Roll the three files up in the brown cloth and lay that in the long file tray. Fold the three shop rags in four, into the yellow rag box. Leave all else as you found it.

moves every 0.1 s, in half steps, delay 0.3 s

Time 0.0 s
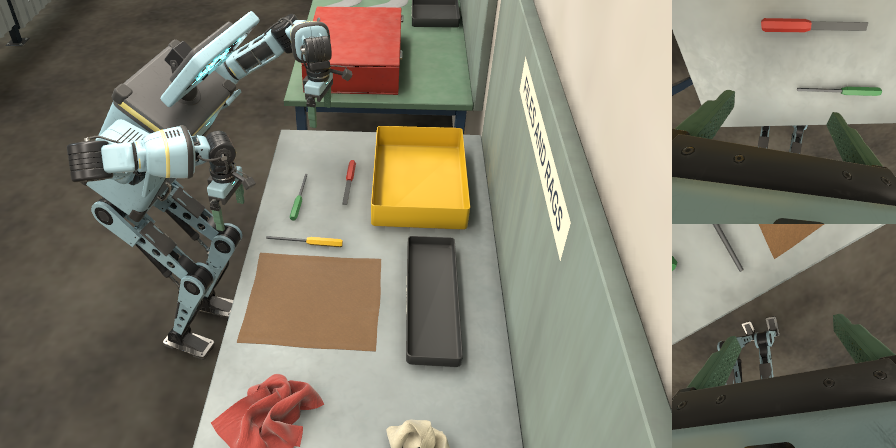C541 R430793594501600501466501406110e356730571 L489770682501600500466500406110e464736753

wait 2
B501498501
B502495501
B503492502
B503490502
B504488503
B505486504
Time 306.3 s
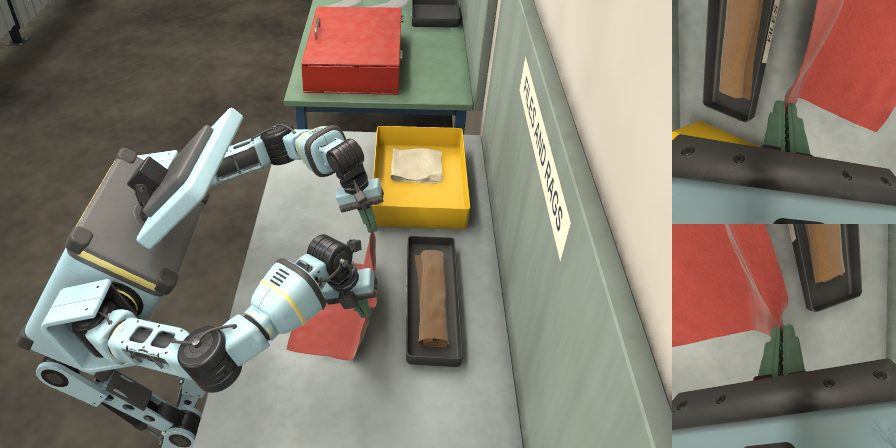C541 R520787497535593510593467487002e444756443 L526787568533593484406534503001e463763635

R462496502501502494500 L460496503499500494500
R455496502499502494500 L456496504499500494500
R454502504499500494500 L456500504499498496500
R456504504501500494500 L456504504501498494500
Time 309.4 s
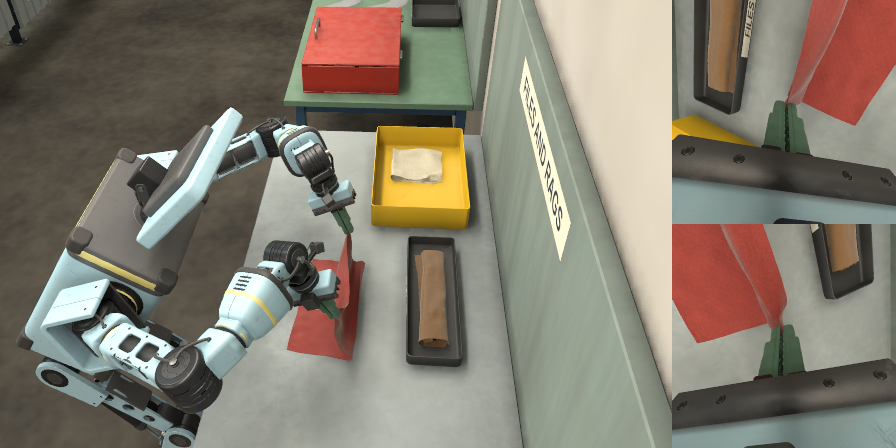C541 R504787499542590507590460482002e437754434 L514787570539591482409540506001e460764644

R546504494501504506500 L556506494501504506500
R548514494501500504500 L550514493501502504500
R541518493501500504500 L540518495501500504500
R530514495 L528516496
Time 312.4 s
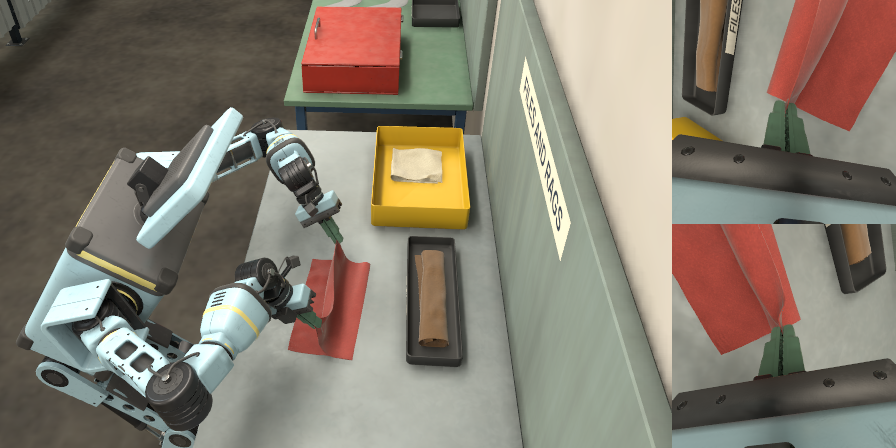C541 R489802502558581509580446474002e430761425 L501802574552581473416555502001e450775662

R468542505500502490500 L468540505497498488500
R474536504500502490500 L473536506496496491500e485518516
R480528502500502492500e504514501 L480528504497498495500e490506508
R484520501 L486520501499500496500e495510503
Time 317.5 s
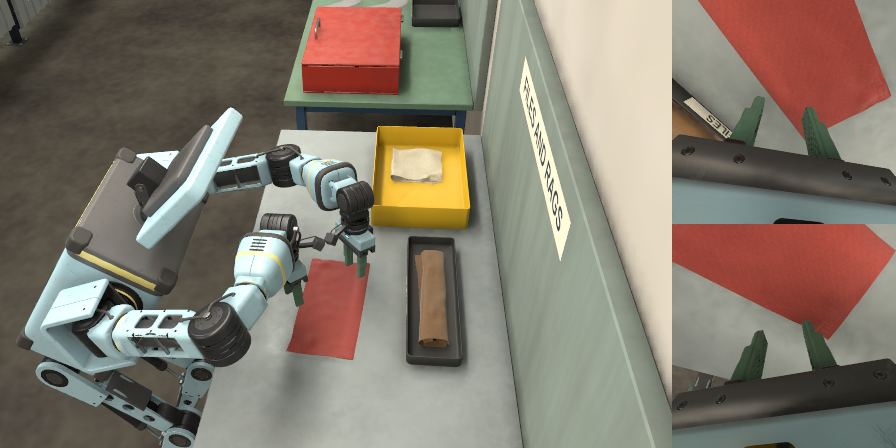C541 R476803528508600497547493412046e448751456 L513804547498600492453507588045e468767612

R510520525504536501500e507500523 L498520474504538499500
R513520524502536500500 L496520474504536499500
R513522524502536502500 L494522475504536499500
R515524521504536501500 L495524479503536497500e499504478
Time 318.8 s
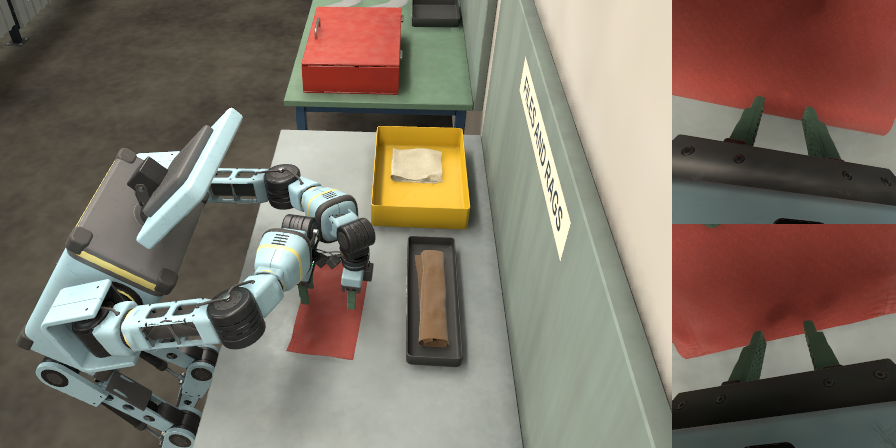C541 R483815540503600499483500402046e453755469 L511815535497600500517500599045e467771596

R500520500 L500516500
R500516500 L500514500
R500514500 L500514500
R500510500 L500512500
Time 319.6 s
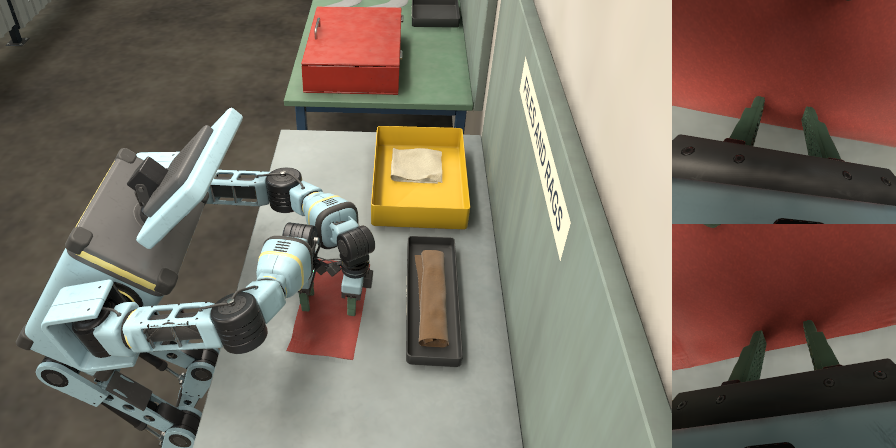C541 R483821540504600499483500401046e454758468 L511821535497600500517500599045e468774597

R500504500500500500493 L500504500500500502492
hold
L500504500500500500500
R500504498
R500504498500500500493 L500504500500500500494
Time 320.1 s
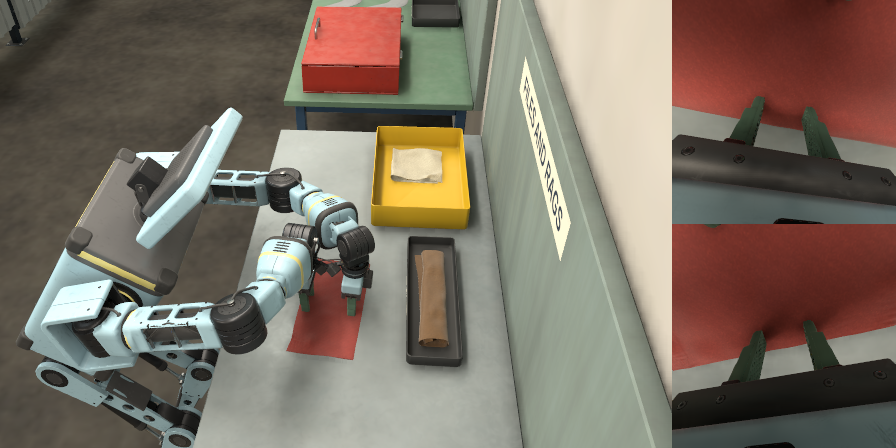C541 R483821540504600500483500401039e454758468 L511821535496600501517500599038e468774597

hold
hold
hold
R500504500498500502493 L500504500500500502493
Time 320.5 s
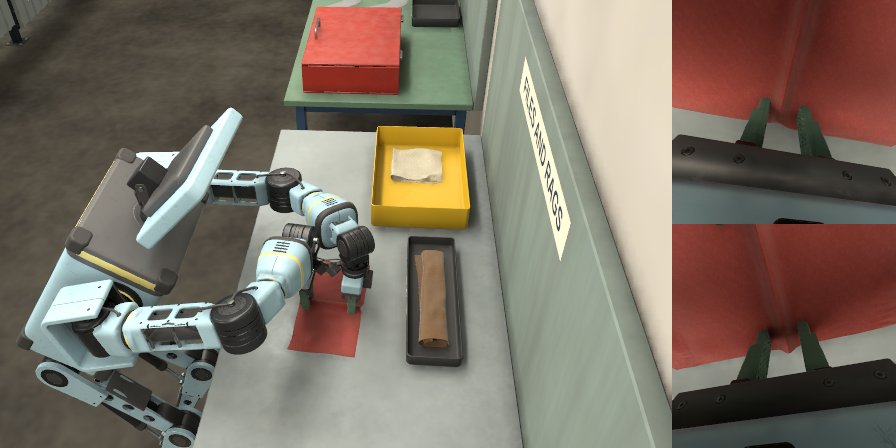C541 R483821540504600500483501401032e454758468 L511821535497600500517500599032e468774597

hold
hold
hold
R500504498500500500493 L500504500500500500493
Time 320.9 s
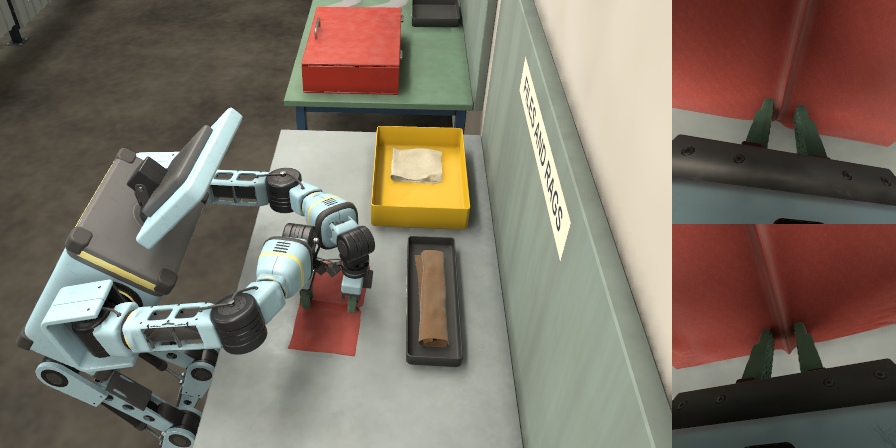C541 R483821540503600500483500401026e454759468 L511821535496600501517500599025e468774597

hold
L502504500
hold
R500504500500500500493 L500504500500500500493
hold
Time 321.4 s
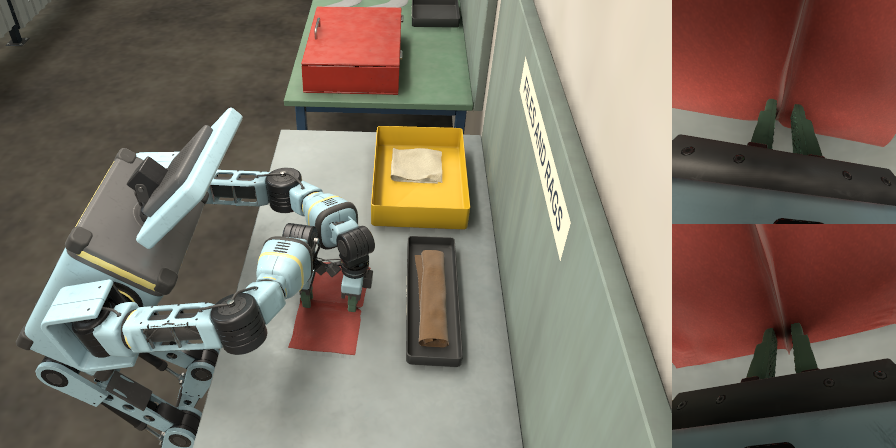C541 R483821540503600500483500402019e454759468 L511821535497600501517500599018e468774597

hold
hold
R502504498498500500496 L502504500500500500496
Re499492504
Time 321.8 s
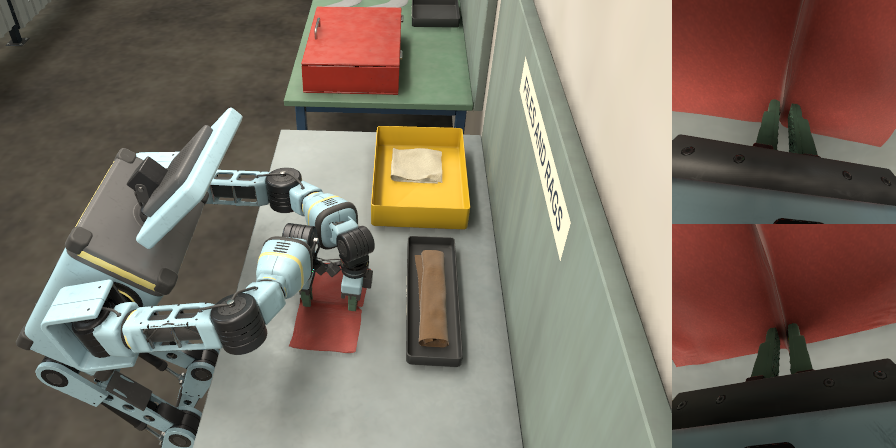C541 R483821540504600500483501402012e454759468 L511821535497600501517500599012e468774597

R500504500
hold
hold
R500504500500498500495 L500504500500500502495
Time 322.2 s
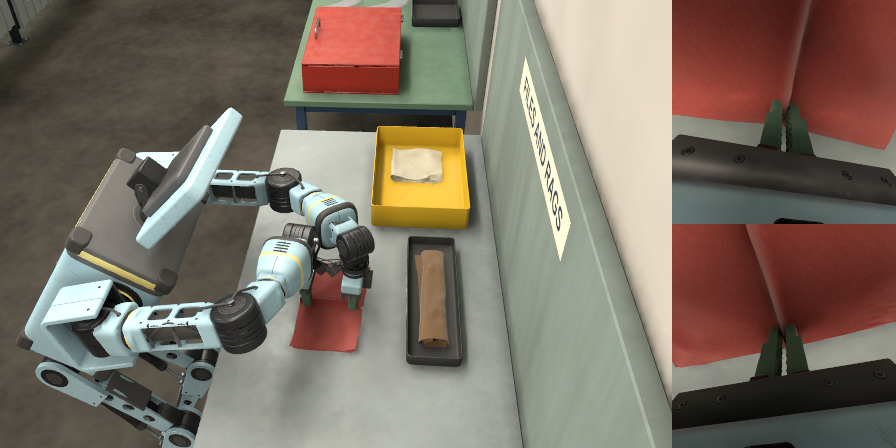C541 R483821540503600499483500402007e454757469 L511821535497600500517500599006e468774597

hold
hold
hold
hold
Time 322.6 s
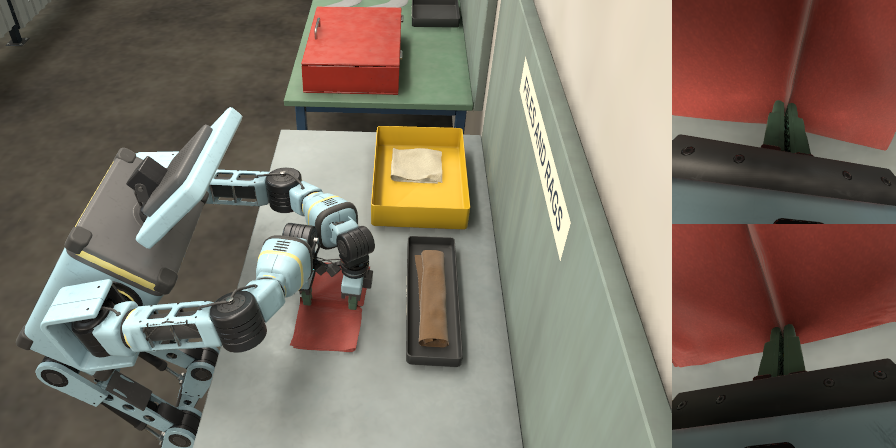C541 R483821540504600500483500401003e454757469 L511821535496600500517500599002e468774597

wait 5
R500504500500500500510
R500502500500500500507
hold
hold
hold
hold
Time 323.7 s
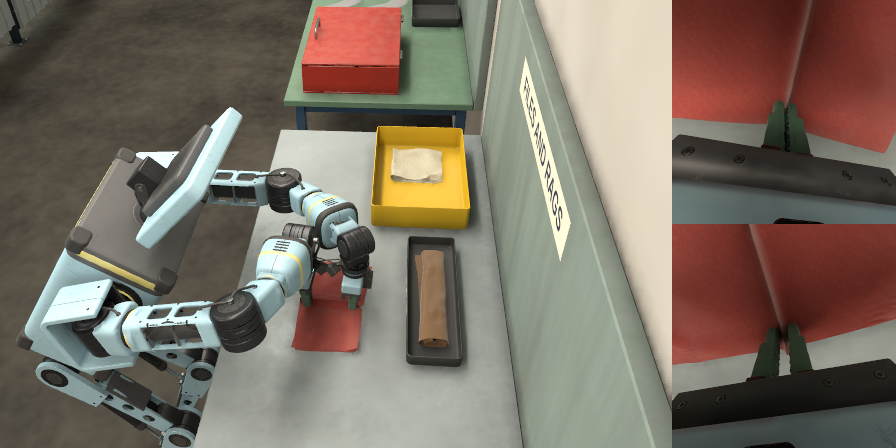C541 R483821540504600500483500401009e454757468 L511821535496600500517500599002e468774597

R500502498500500500509
hold
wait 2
R502502500500500500510
hold
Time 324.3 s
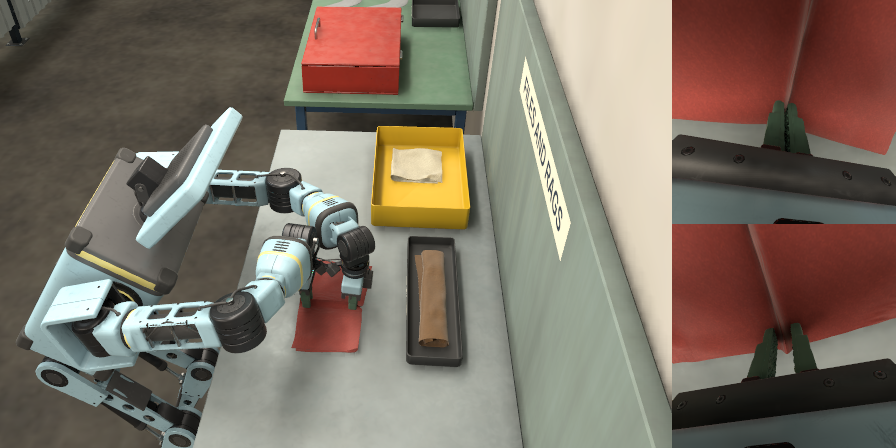C541 R483821540504600500483500401018e454757468 L511821535496600500517500599002e468774597

hold
R500502500
R500502500500500502509
hold
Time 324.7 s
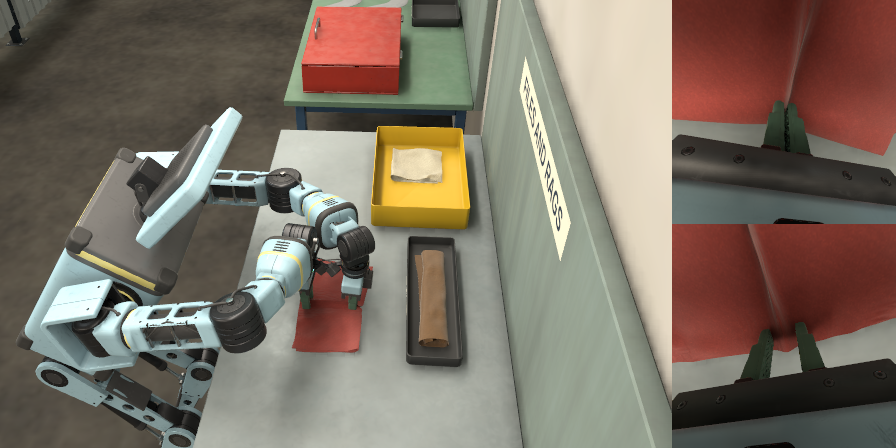C541 R483821540504600500483500401028e454757468 L511821535496600500517500599002e468774597

hold
hold
R500502500500500498509
hold
hold
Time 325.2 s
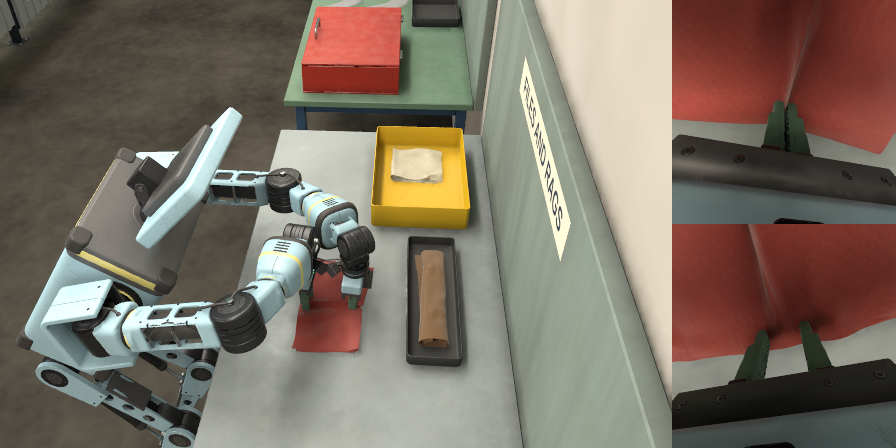C541 R483821540503600500483500401037e454758468 L511821535496600500517500599002e468774597

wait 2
R500506500
R500508502
hold
R502508500
hold
R500508500
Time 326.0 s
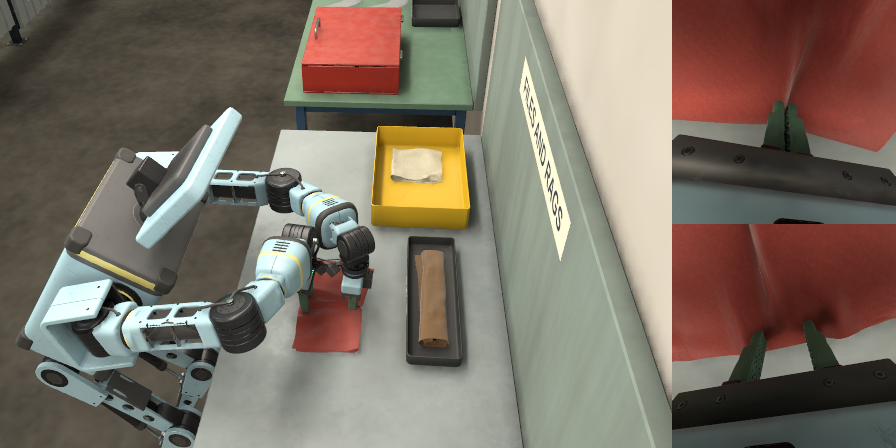C541 R483821540504600500483501401045e454758468 L511821535497600501517500599002e468774597

R500508500498500502496
hold
R500508500500500500500
hold
R502508500500500500495
hold
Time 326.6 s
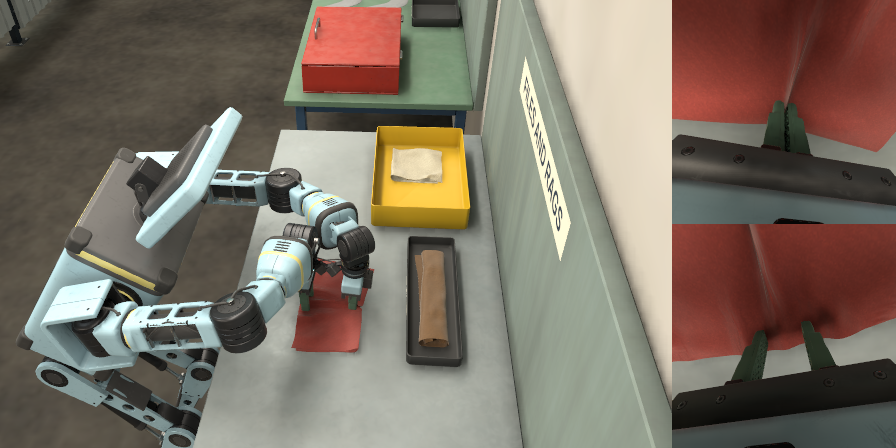C541 R483821540503600500483500401041e454758468 L511821535496600500517500599002e468774597

hold
hold
R500508500498500500495
hold
hold
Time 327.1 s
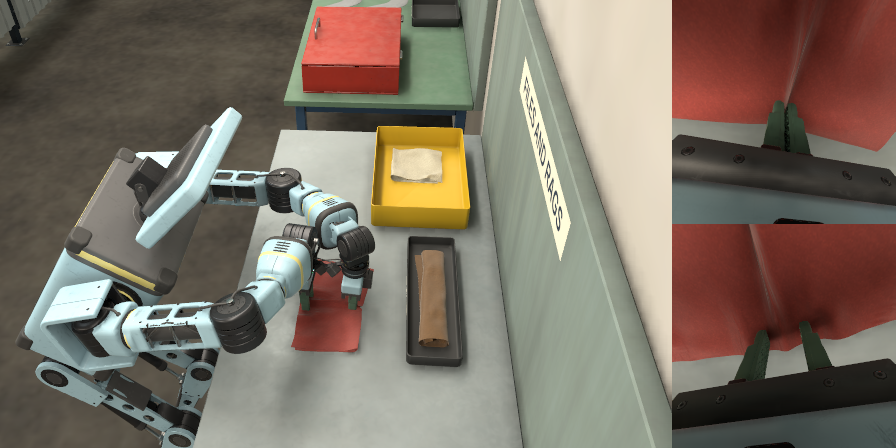C541 R483821540503600500483501401037e454758468 L511821535497600500517500599002e468774597

hold
R500508498500500500495
hold
hold
hold
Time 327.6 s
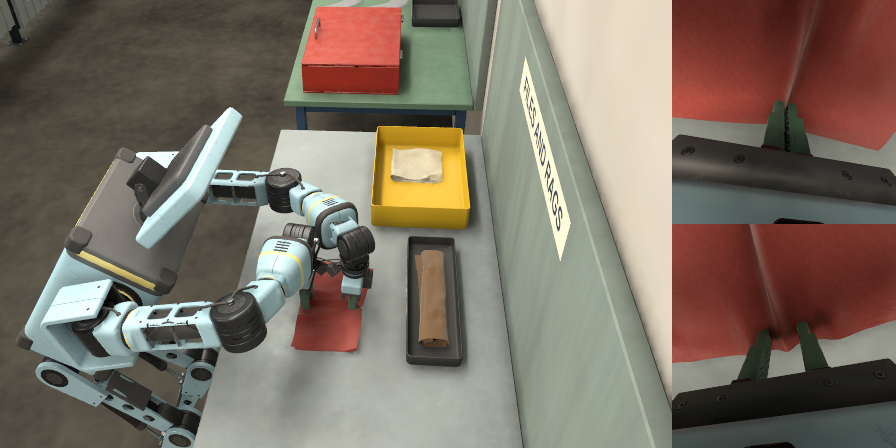C541 R483821540503600500483500401028e454758468 L511821535496600500517500599002e468774597

R502508500500500500495
hold
hold
hold
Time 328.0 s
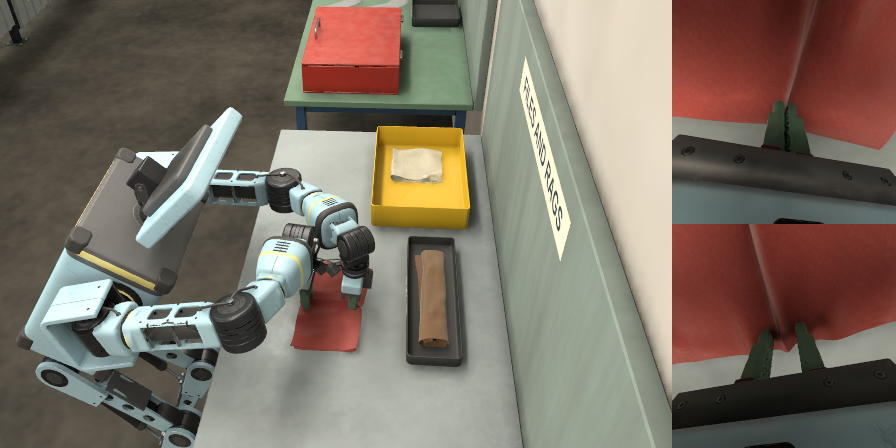C541 R483821540503600500483501401023e454758468 L511821535496600500517500599002e468774597

R500508500498500500495
hold
hold
hold
R500508498500500500495
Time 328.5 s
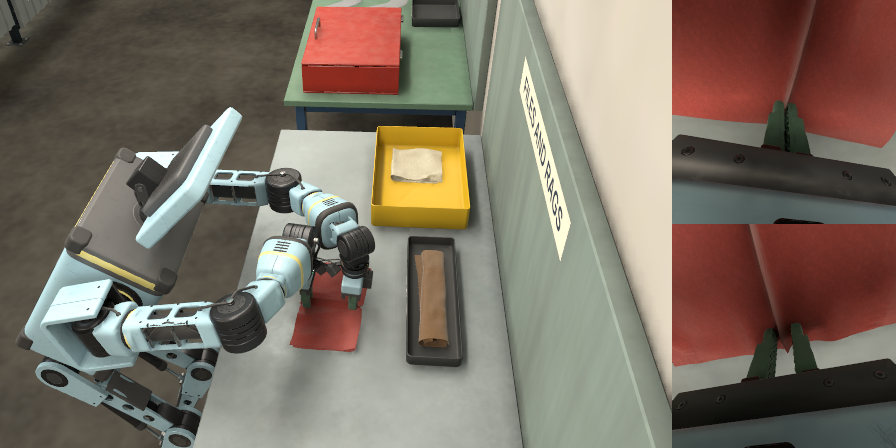C541 R483821540503600500483500401018e454758469 L511821535496600500517500599002e468774597

hold
hold
hold
R500508500500500500495
hold
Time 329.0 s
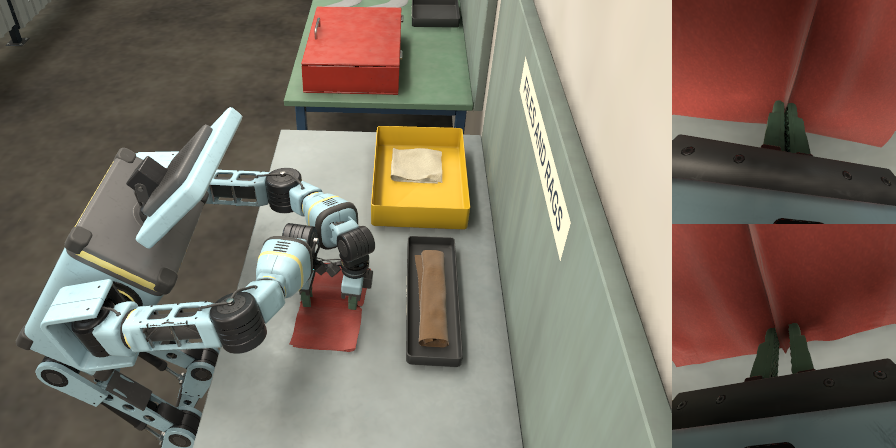C541 R483821540504600500483501401014e454758468 L511821535496600500517500599002e468774597

hold
hold
R502508500498500500497
hold
R500508498500500500504
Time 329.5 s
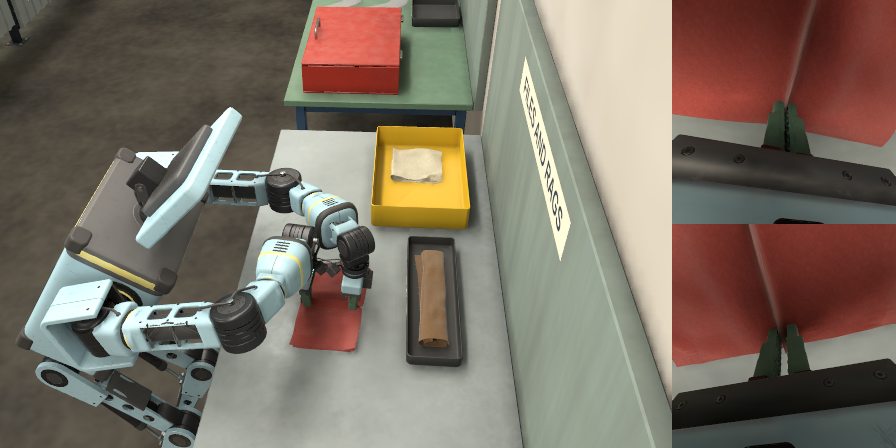C541 R483821540504600500483501401009e454758468 L511821535496600501517500599002e468774597

hold
R500508500500500500495
hold
hold
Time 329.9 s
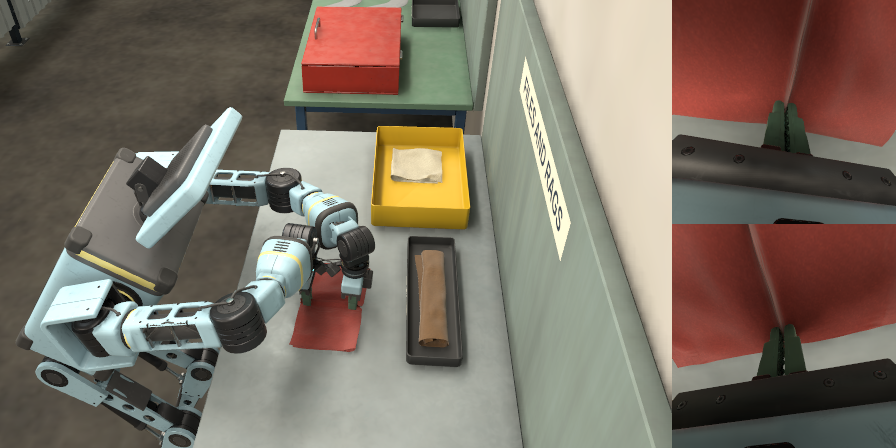C541 R483821540504600500483501401004e454758468 L511821535496600500517500599002e468774597

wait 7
R500500500 L502496502
R500490498 L502488500
R502482500 L500484500
R500478500 L498482500
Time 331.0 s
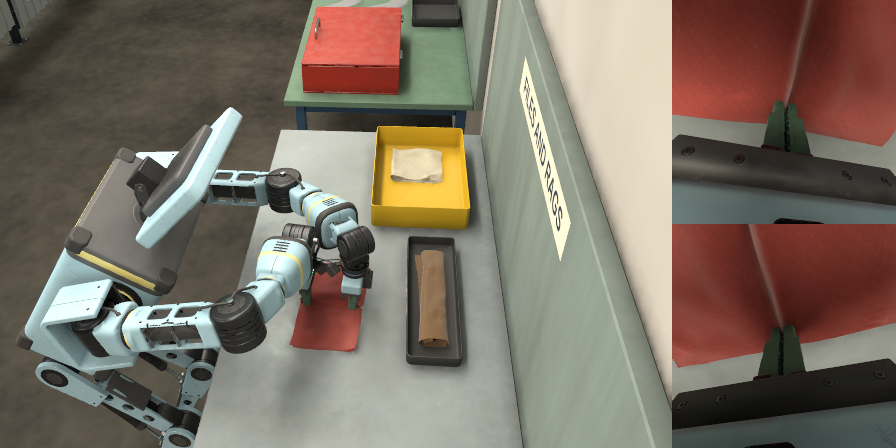C541 R483821540504600500483500402003e454758468 L511821535496600501517500599002e468774597

R500478500 L500480500
R500480500 L500482500
R500488500
hold
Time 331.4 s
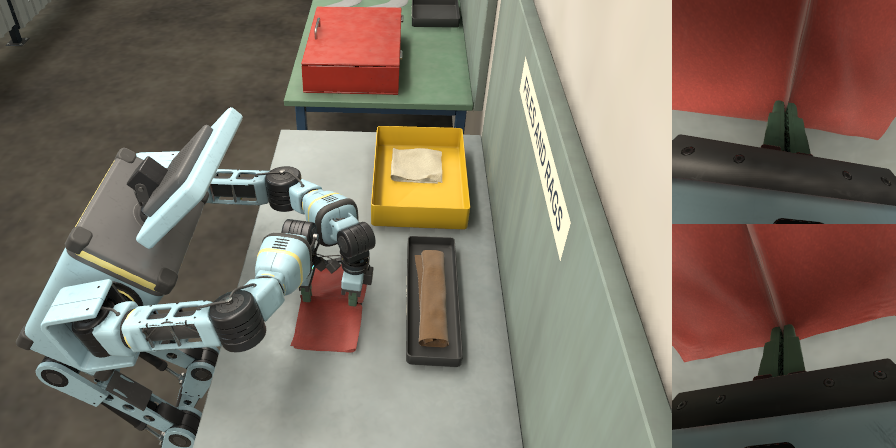C541 R483817540504600500483500401003e453756468 L511817535496600501517500599002e468772596

L502500500
hold
hold
hold
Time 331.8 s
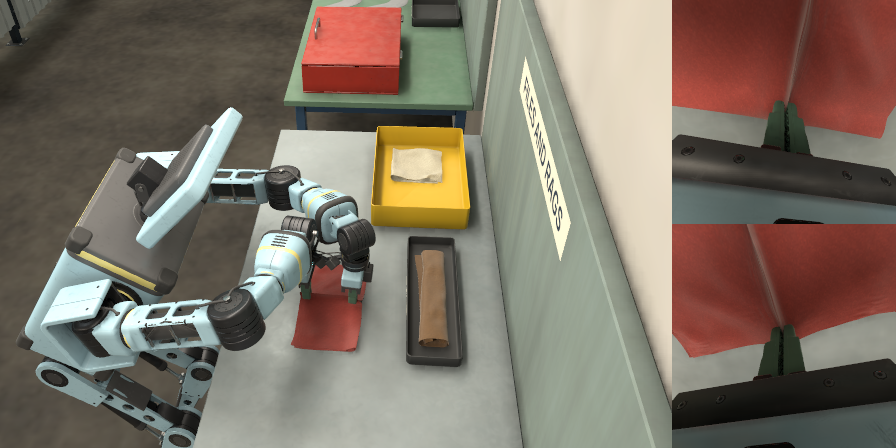C541 R483816540504600500483500401003e453755468 L511816535496600501517500599002e467772596

hold
R500500500500500500513
R500502500500500500528
R500504502
R500504502500500500518
R500506502
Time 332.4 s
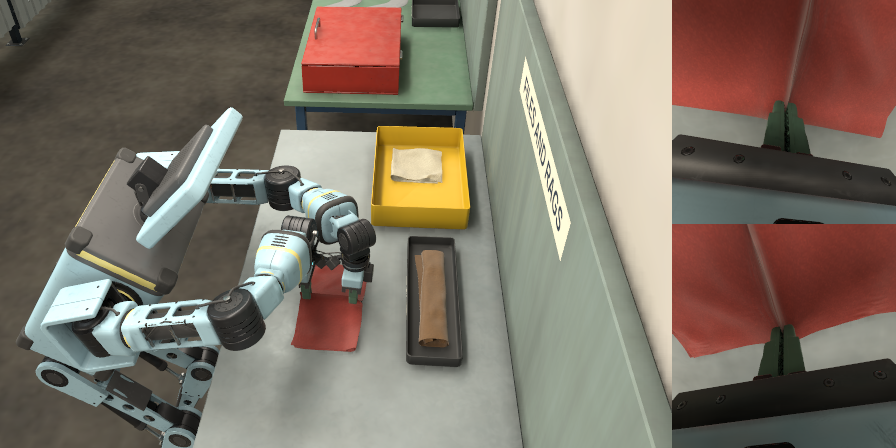C541 R483816540504600500483500401017e453755468 L511816535496600501517500599002e467771596

R500508500500500500504
R500510500
R500512502500500500504
R500514502
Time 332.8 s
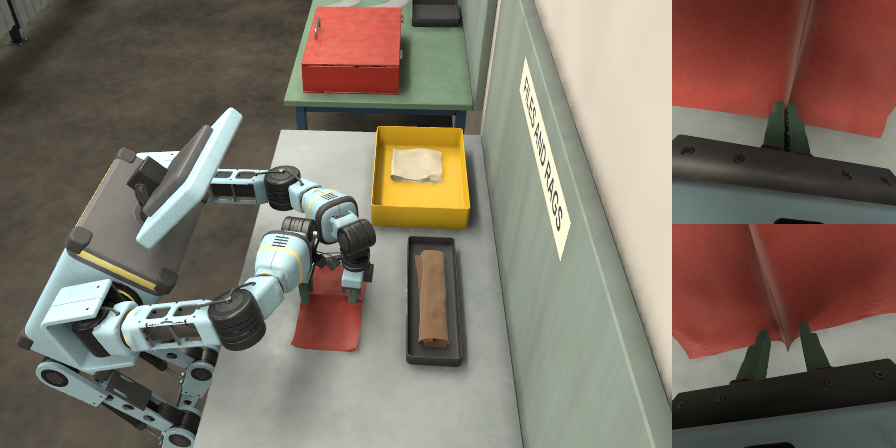C541 R483817540504600500483500401039e453756468 L511816535496600501517500599002e467771596

R500514502
hold
hold
hold
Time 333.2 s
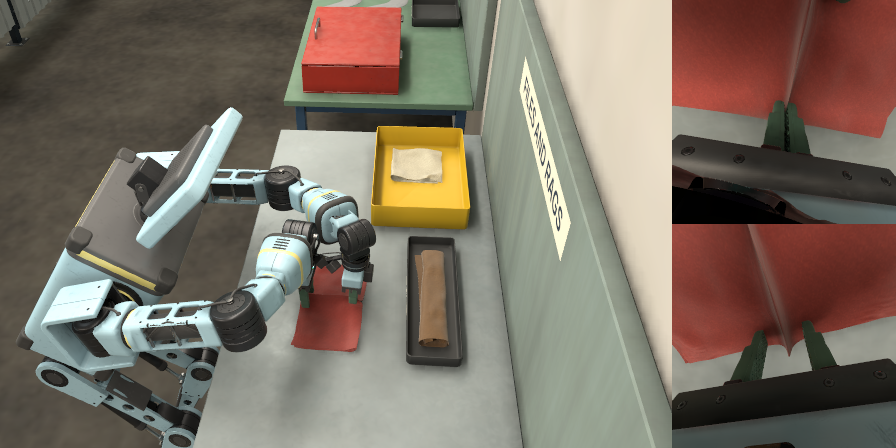C541 R483820540504600500483500402043e454758469 L511816535496600501517500599002e467771596

R502504498500500500497
R501510496500500500494
R502510498e500500500
R502506498e498494500
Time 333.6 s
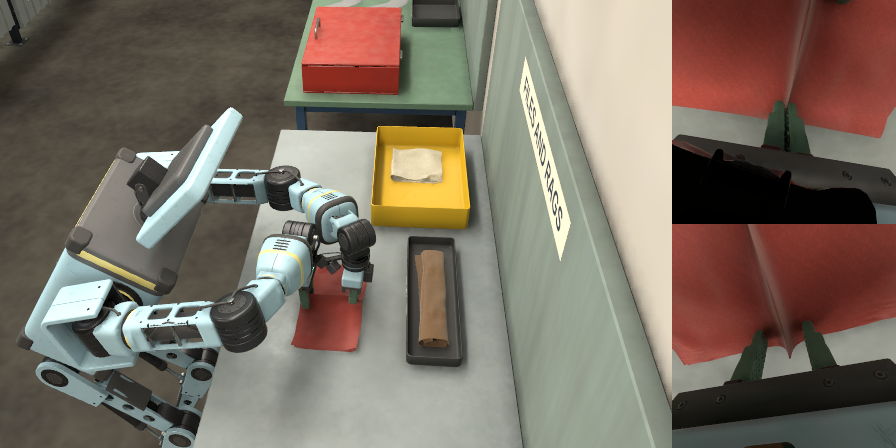C541 R483820540504600500483500401040e454758469 L511816535496600501517500599002e467771596

Re500500500
hold
R500504500
R500504500498500500494
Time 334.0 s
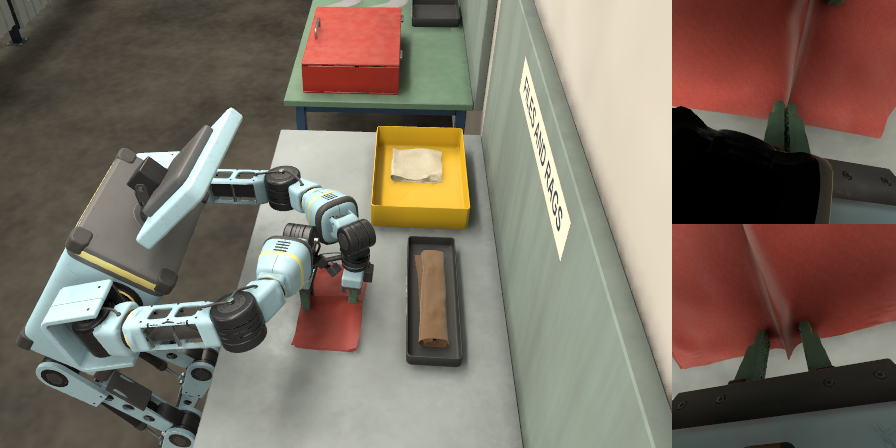C541 R483821540504600500483500401037e454758468 L511816535496600501517500599002e467772596

hold
hold
hold
R500504498500500500494
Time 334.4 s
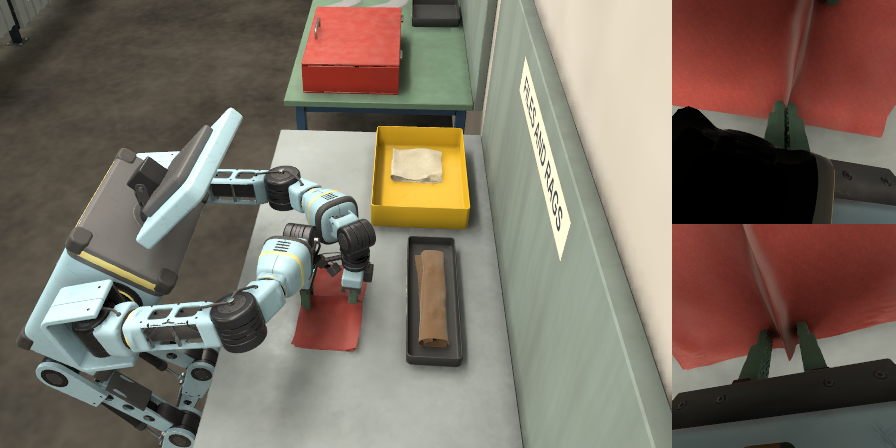C541 R483821540504600499483500401031e454758469 L511816535496600501517500599002e467772596

hold
hold
R500504500 L500500500
R500504500500500500495
hold
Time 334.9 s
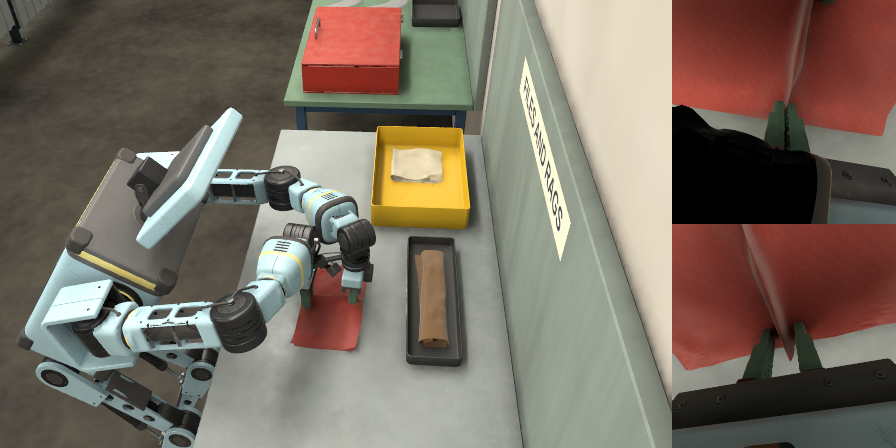C541 R483821540504600500483500401025e454758468 L511816535496600501517500599002e467772596

hold
R500504500500500500495
hold
R500504498498500502495
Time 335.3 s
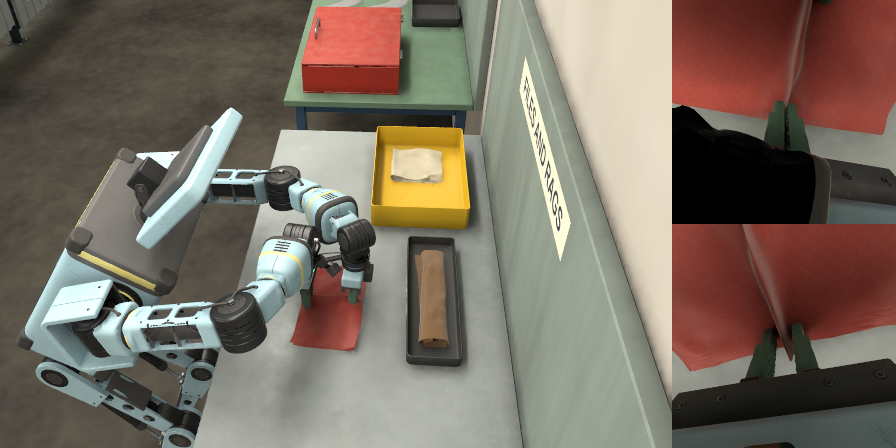C541 R483821540504600500483500402020e454758468 L511816535496600501517500599002e467772596

hold
R500504500500500500500
hold
R500504500500500500497
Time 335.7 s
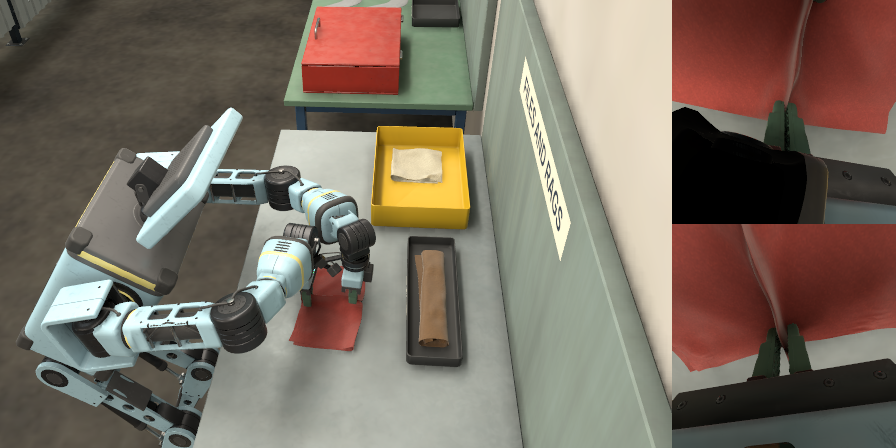C541 R483821540503600499483500401011e454758469 L511816535496600501517500599002e467772596

hold
hold
hold
R500504500500500500495
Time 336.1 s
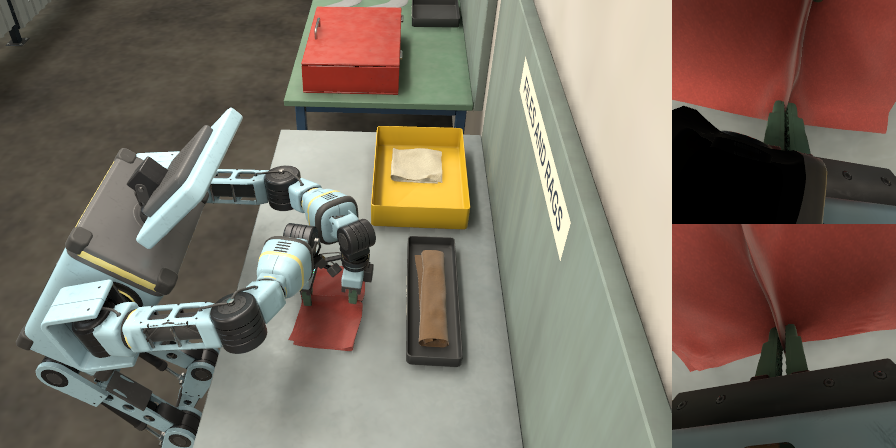C541 R483821540503600500483500402006e454758468 L511816535496600501517500599002e467772596

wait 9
L500500500500500500510
L500500500500500500509
hold
L500500500500500500497
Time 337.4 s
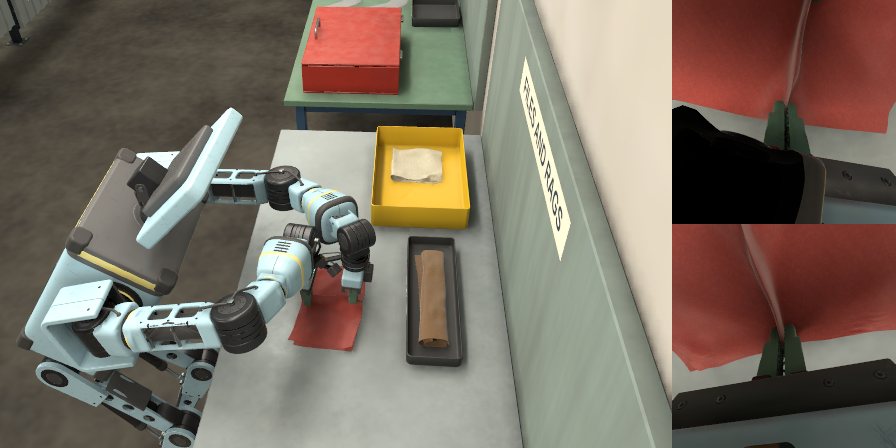C541 R483821540503600500483500402004e454758468 L511816535496600501517500599002e467772596

L500500500500500500494
L500500500500500500503
L502500500500500500519
hold
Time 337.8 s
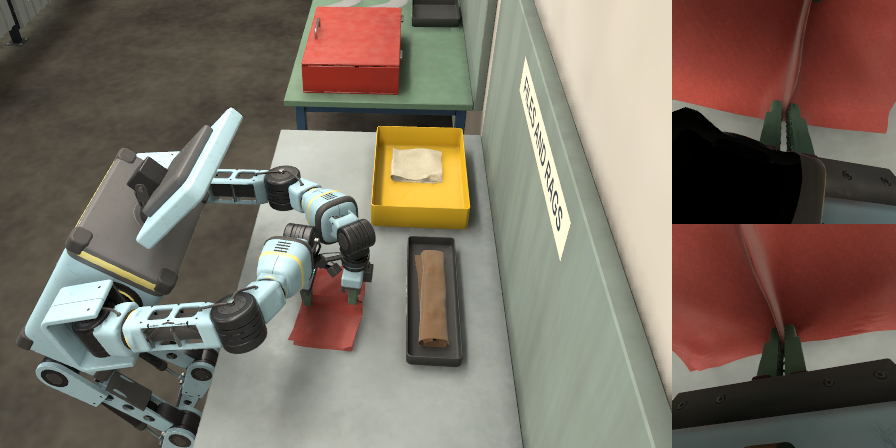C541 R483821540503600500483500402004e454758468 L511815535496600501517500599002e467772596

hold
hold
L500506500
L500512500
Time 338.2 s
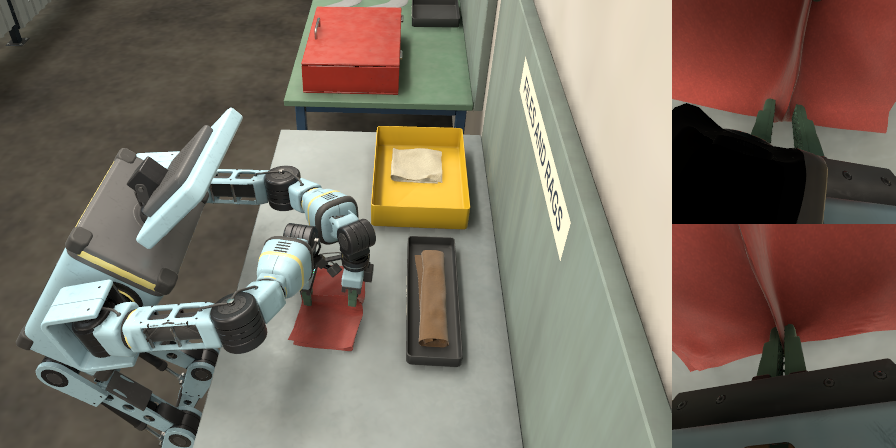C541 R483821540503600500483500402004e454758468 L511815535496600501517500599021e467772596

L500518502
L500520502500500500503
L500516500
L500506500500500500497
